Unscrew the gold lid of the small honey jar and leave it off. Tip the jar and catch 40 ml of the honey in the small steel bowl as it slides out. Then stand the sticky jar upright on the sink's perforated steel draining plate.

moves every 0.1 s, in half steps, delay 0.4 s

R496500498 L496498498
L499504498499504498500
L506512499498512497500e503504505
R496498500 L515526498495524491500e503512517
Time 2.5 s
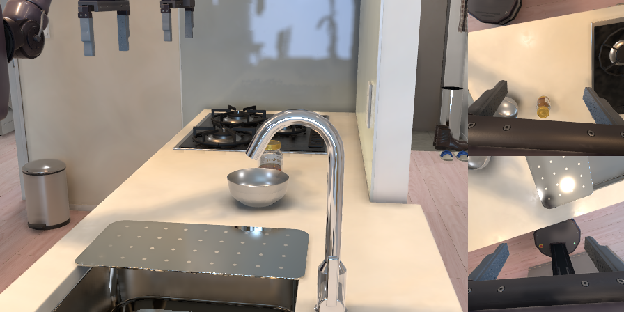C515 R433528565500600500460500408110e363464531 L460529671500600500540500592110e384463671

L525540494491536489500
L532554495490546483500
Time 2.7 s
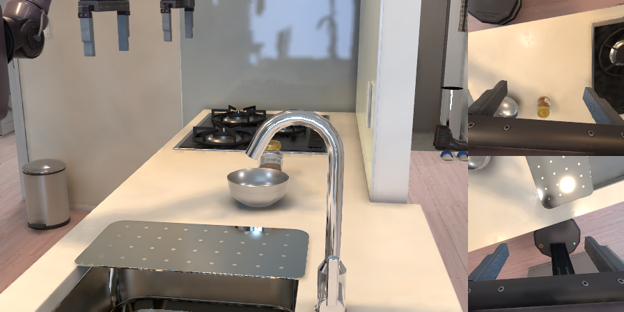C515 R433528565500600500460500408110e363464531 L460529671500600500540500592110e384463671

L537560496490552480500
L538558493491556477500
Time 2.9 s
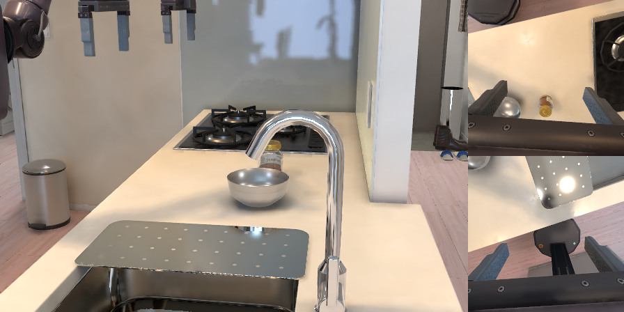C515 R433528565500600500460500408110e363464531 L462531671502600499546500589110e384463672

L537556491493556476500
L537556491494554475500
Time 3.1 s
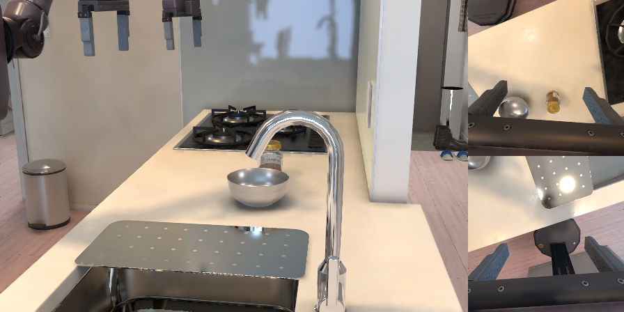C515 R433528565500600500460500408110e363464531 L465537671506600494559501581110e384466676

L535554492495552473500
L533552492498552471500
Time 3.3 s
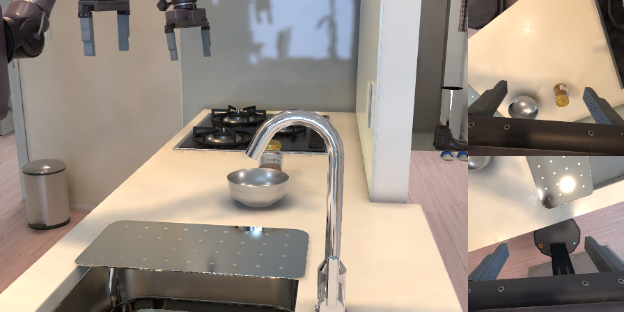C515 R433528565500600500460500408110e363464531 L470544671512599489574499567110e384470681

L531550493500552469500e505534523
L531550493501552467500e507532519
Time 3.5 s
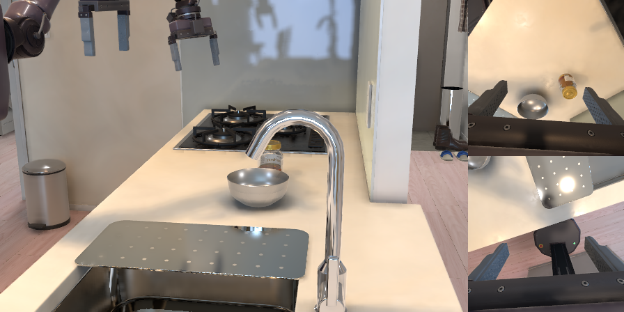C515 R433528565500600500460500408110e363464531 L474550670517597483587493549110e384475686

L529548494501550467500
R496500498 L529544494502548466500
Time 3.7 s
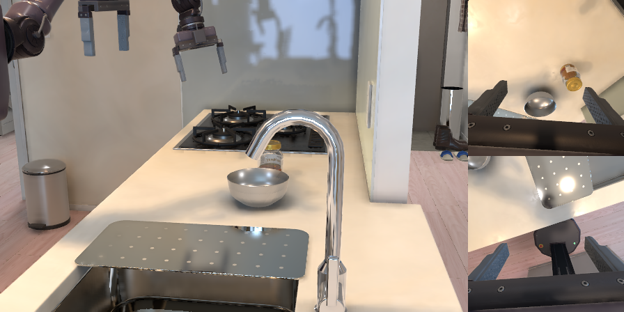C515 R433528565500600500460500408110e363464531 L478556669523595477594484531110e384479689

L529544494506548464500
L526542493508546463500
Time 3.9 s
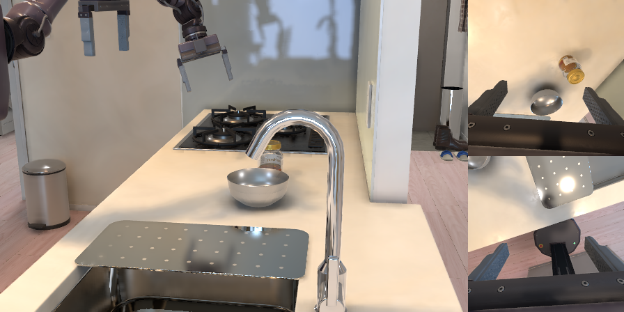C515 R433528565500600500460500408110e363464531 L482562668529592472596473512110e385483692

L524540493509546461500
L524538493510544459500
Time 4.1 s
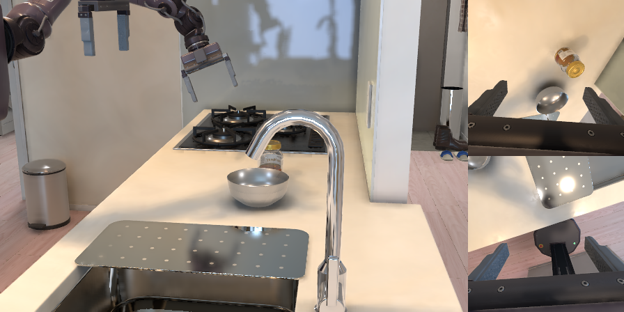C515 R433528565500600500460500408110e363464531 L486568668535588467592461494110e385487694

L522538494510542459500
L521534492512542458500
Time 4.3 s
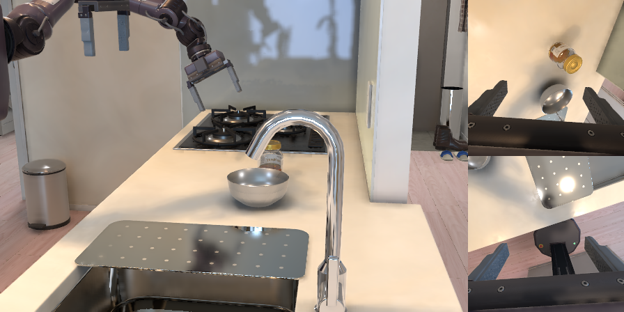C515 R433528565500600500460500408110e363464531 L489573667540583462583450477110e386490696

L521534492513540457500
L519532493514538454500
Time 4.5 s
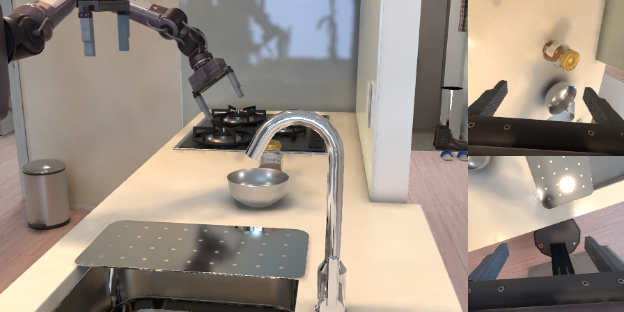C515 R433528565500600500460500408110e363464531 L492578666545579457569440461110e387494697

L517530494516536453500
L516528492517534452500
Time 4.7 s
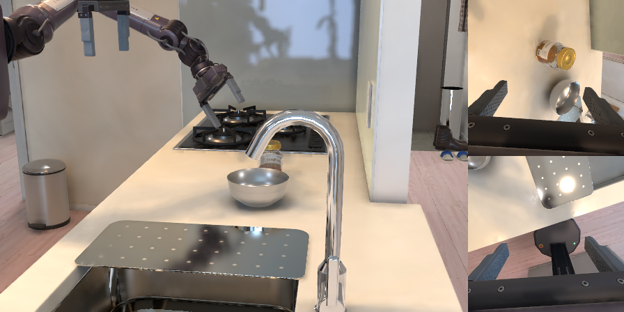C515 R433528565500600500460500408110e363464531 L495582666549573453552432449110e388497698

L515528491517532452500
L514526492517530452500
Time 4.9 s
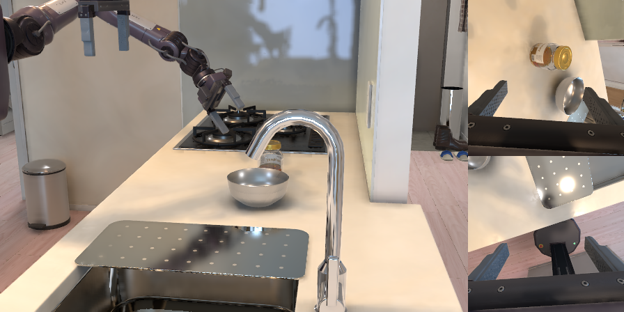C515 R433528565500600500460500408110e363464531 L498586665553567449532428438110e390501699

L512524493519528451500
L512522493521526450500
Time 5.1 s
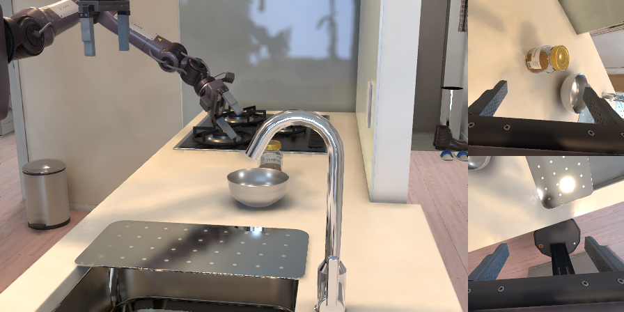C515 R433528565500600500460500408110e363464531 L500589665558560445510428431110e391505700

L512520493522524449500
L510518494522522449500
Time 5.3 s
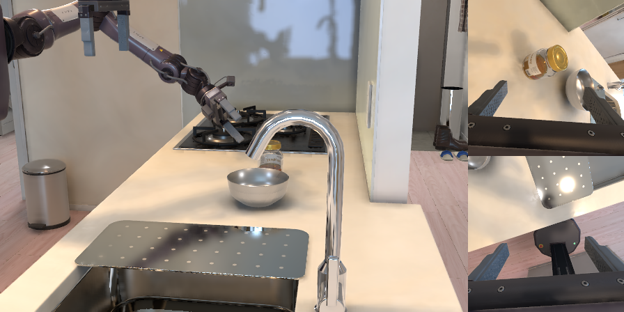C515 R433528565500600500460500408110e363464531 L502593664561554442488433426110e393510700

L507516493521520447500
L506514491521518450500
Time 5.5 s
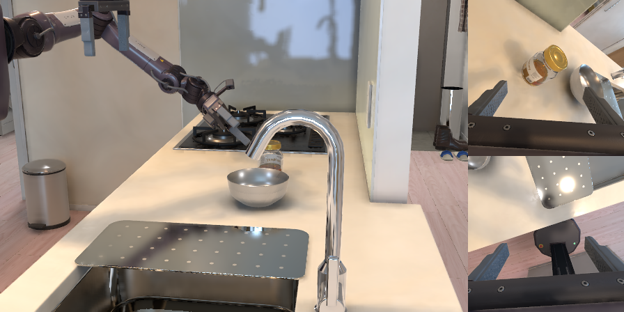C515 R433528565500600500460500408110e363464531 L504596663564546439469443424110e395516701

L505512492520514452500
L503508493516510462500
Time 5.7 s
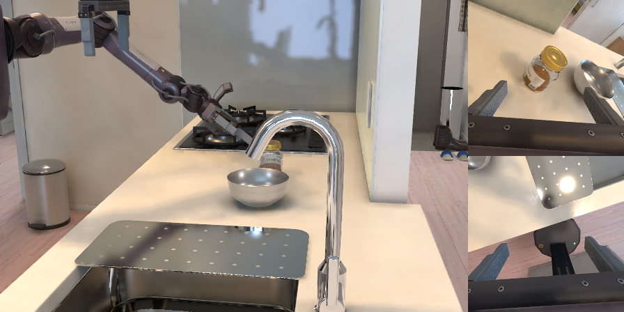C515 R433528565500600500460500408110e363464531 L506598662567539437452458423110e395522701

L500504496512506474500
L498500497506502487500
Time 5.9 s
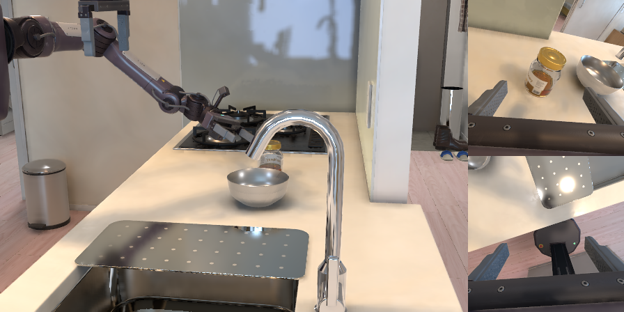C515 R433528565500600500460500408110e363464531 L507600662569531434440475424110e396529700

L497498499502500496500
hold
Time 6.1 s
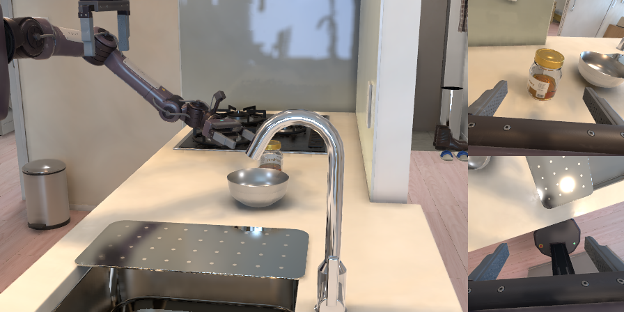C515 R433528565500600500460500408110e363464531 L508602661570524433433491426110e396535699

hold
hold
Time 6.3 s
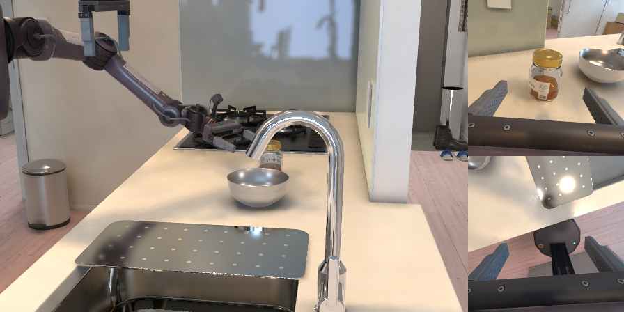C515 R433528565500600500460500408110e363464531 L508602661571521433431499427110e396538699

hold
L496496498
L494494499
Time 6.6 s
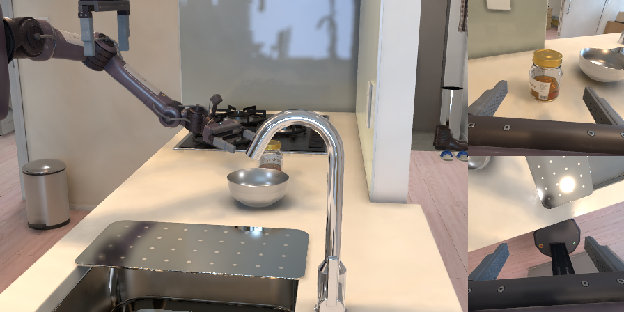C515 R433528565500600500460500408110e363464531 L508602661571521433431500427110e396539699

L494494499
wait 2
L504504491499500498486
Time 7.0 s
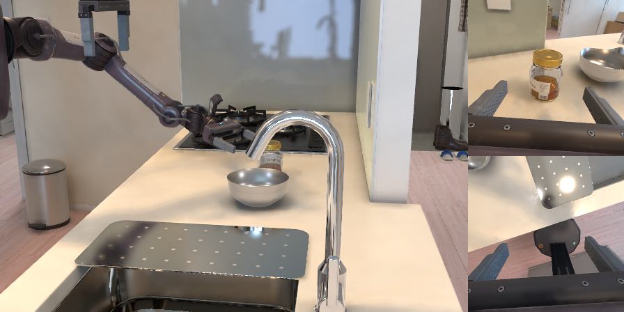C515 R433528565500600500460500408110e363464531 L508602661571521433431500427110e396539699

L515512482
L528524469
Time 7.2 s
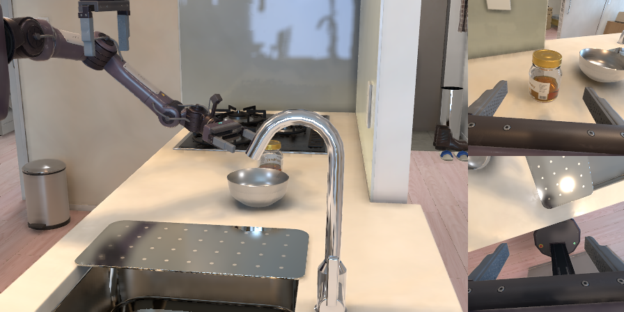C515 R433528565500600500460500408110e363464531 L508602661571521433431500427110e396538699

L537528461
L535524457
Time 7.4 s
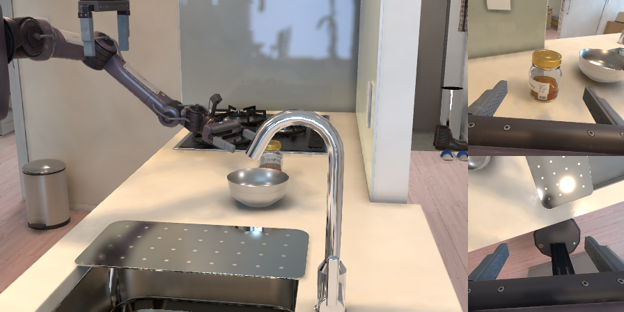C515 R433528565500600500460500408110e363464531 L508602661571521433431500427110e396538699

L534514463
L531508467
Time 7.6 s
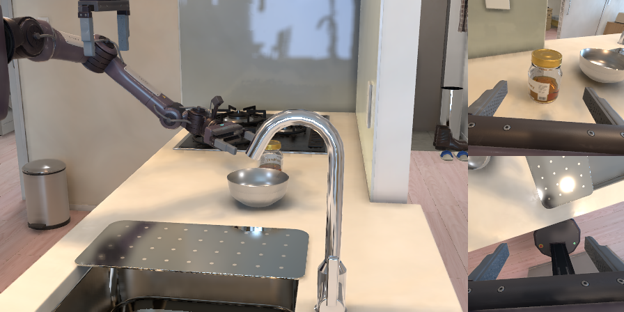C515 R433528565500600500460500408110e363464531 L509604659571521433431500427110e397541698

L528504466
L523502472
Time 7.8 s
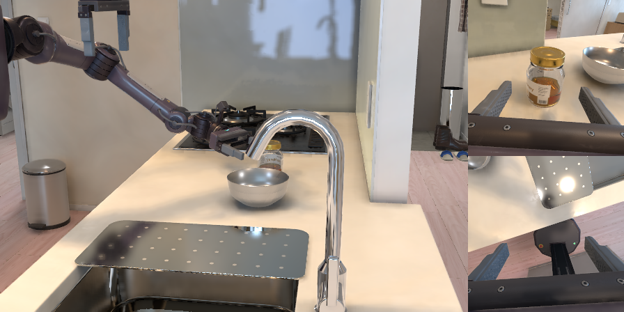C515 R433528565500600500460500408110e363464531 L514607655571520432431500428096e399547695

L518500480503500501460
L510498489502500499460
